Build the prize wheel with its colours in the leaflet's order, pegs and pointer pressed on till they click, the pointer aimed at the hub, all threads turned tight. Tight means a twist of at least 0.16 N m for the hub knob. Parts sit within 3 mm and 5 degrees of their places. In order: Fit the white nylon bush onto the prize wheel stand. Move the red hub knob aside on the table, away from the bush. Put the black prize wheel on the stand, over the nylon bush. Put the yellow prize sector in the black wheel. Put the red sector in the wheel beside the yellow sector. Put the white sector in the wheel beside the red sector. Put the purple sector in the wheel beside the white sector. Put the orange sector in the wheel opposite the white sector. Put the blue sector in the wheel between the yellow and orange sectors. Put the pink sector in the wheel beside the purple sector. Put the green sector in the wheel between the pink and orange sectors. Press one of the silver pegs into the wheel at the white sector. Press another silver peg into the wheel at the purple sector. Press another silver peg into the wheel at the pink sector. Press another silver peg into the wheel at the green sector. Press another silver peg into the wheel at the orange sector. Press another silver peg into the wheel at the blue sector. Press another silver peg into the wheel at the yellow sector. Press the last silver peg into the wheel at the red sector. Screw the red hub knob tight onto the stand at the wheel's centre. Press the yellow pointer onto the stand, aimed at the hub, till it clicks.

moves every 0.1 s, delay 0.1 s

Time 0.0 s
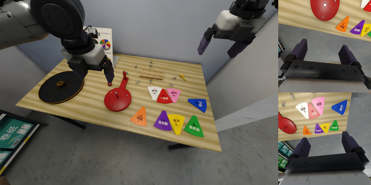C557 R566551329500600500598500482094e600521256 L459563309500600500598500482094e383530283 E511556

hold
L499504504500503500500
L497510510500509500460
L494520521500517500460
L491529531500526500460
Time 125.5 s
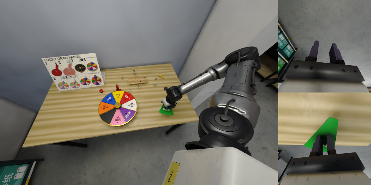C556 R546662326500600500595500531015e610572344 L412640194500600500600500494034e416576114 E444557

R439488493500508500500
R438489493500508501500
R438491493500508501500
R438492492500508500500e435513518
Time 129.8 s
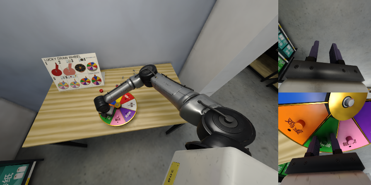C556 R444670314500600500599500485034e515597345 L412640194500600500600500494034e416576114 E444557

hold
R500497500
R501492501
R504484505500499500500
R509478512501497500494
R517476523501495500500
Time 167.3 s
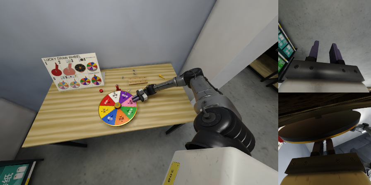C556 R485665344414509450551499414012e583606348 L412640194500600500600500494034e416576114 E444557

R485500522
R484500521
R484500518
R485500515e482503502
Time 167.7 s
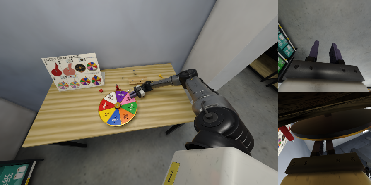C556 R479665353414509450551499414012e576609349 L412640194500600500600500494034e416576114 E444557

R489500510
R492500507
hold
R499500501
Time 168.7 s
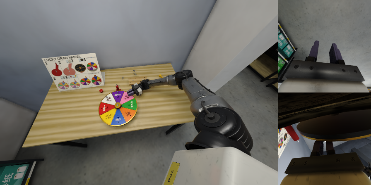C556 R476665357414508450551500414012e571610349 L412640194500600500600500494034e416576114 E444557

hold
hold
hold
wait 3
R501498501
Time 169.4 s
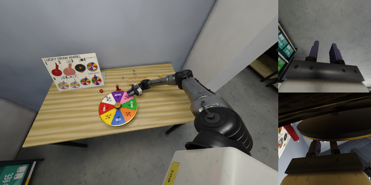C556 R476665357414508450551500414028e571610349 L412640194500600500600500494034e416576114 E444557

R503495501501499500500
R504491501503496498500
R504487500506492496500
R500487500512485492500
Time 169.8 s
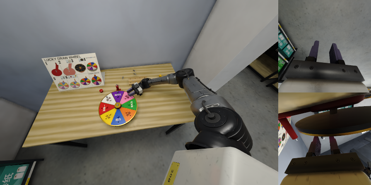C556 R477662357417513445555502417028e572606351 L412640194500600500600500494034e416576114 E444557

R497491503518479486500
R494500514523480478500
R492509526527484473500
R492515536527491472500
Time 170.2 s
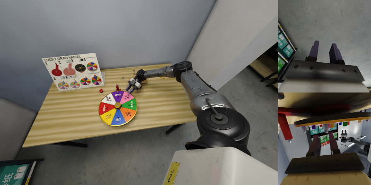C556 R475661362444553436577505437028e562596356 L412640194500600500600500494034e416576114 E444557

R493516541526497474500e461480506
R495513535520501480500
R497509526514502487500
R499506513507502494500
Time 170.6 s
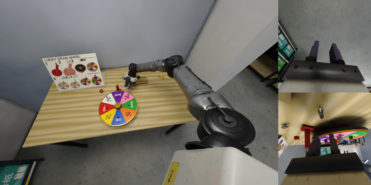C556 R473667377465582455579500438028e549591357 L412640194500600500600500494034e416576114 E444557

hold
hold
hold
hold
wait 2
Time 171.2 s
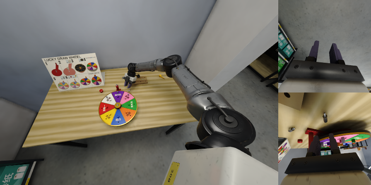C556 R473667378466584457578500438028e549590357 L412640194500600500600500494034e416576114 E444557

R501502498500501499500
R503504496500503499500
R503508496500504500500
R503513496500504500500
R502518497
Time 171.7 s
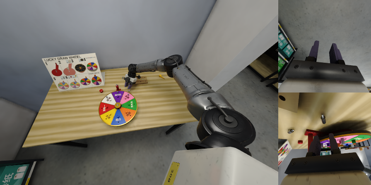C556 R474670376464584459576500434028e550591357 L412640194500600500600500494034e416576114 E444557

R501520498
R500520500
R500518500
R500513500
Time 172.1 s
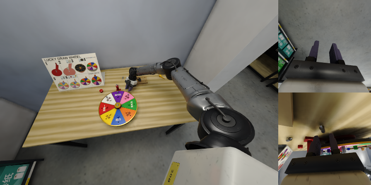C556 R474678376464584459575500434028e548596355 L412640194500600500600500494034e416576114 E444557

R500509500
hold
hold
hold
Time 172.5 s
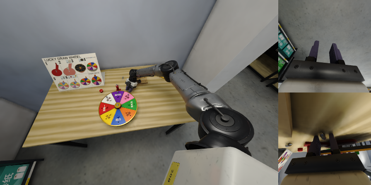C556 R474681376464584459575500434028e547598355 L412640194500600500600500494034e416576114 E444557

R500500500500500500482
hold
hold
hold
hold
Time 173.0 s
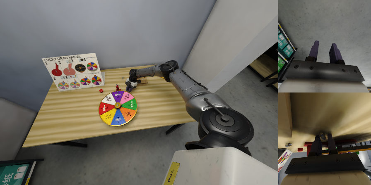C556 R474681376464584459575500434013e547598355 L412640194500600500600500494034e416576114 E444557

hold
hold
R500500500500500500497
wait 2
R500495500
R500489500
R500479501
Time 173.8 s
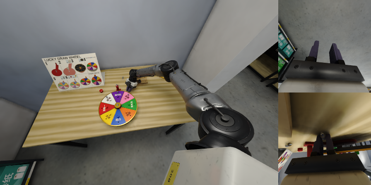C556 R474680376464584459575500434012e548597355 L412640194500600500600500494034e416576114 E444557

R502472500
R510473497
R522482493500499500500e527482506
R537497487500498500500e536487503
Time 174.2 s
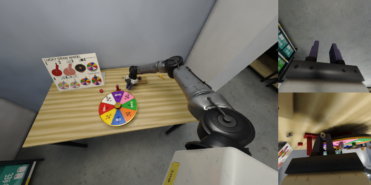C556 R477670375464584459575500434012e557589358 L412640194500600500600500494034e416576114 E444557

R547510483499498500500e542493499
R554518481499497500500e544497496
R554520481500497500500e540497495
R545519484500498500500
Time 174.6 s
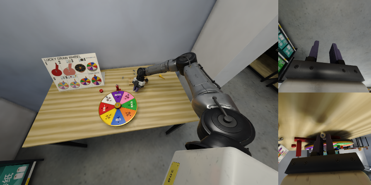C556 R497674368466584458577500436012e574587357 L412640194500600500600500494034e416576114 E444557

R533517488499498500500
R519513493
R508509497
hold
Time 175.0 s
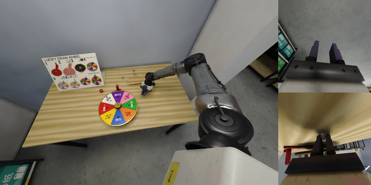C556 R510680363466584457578500438012e580587355 L412640194500600500600500494034e416576114 E444557

R500502500
hold
R500500500
R500500500500500500516
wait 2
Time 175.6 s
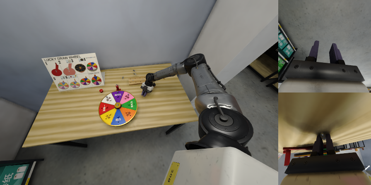C556 R510681363466584457579500438012e579588355 L412640194500600500600500494034e416576114 E444557

hold
hold
hold
hold
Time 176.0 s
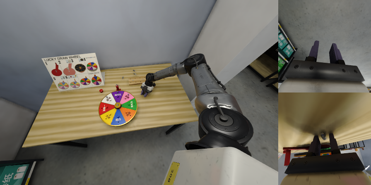C556 R510681363466584457579500438028e579588355 L412640194500600500600500494034e416576114 E444557

hold
R500498500
R500495500501500499500
R500492500504500497500
R499490500508500493500
R499490501515500488500
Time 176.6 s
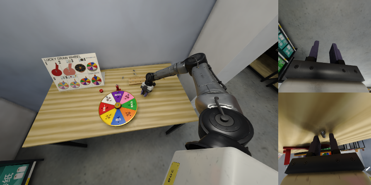C556 R510678363469586460579500438028e581585356 L412640194500600500600500494034e416576114 E444557

R499492501522500483500
R498493501525500480500
R498494502525500481500
R498495503520500485500
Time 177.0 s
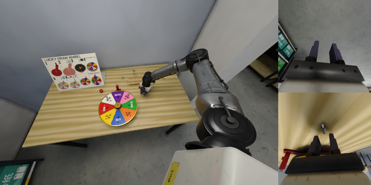C556 R509675363493599489579499438028e576580357 L412640194500600500600500494034e416576114 E444557

R499496502514500490500
R500498501507500495500
hold
hold
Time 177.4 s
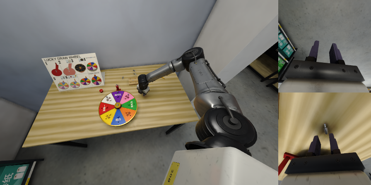C556 R509674364505600507579500438028e573580358 L412640194500600500600500494034e416576114 E444557

hold
hold
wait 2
R501503499e496497501
R502507498500500499500e495499501
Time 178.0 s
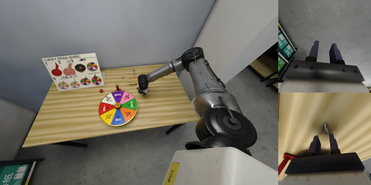C556 R509674364505600506579500438028e573580358 L412640194500600500600500494034e416576114 E444557

R502511498
R502515498
R502516498
R501515499
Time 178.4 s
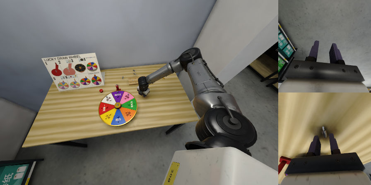C556 R510680363506600506579499438028e570582358 L412640194500600500600500494034e416576114 E444557

R501512500
R500508500
R499504500
hold
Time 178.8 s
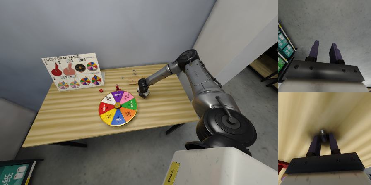C556 R510683363506600506579500438028e569583358 L412640194500600500600500494034e416576114 E444557

R500502500500500500473
hold
hold
hold
hold
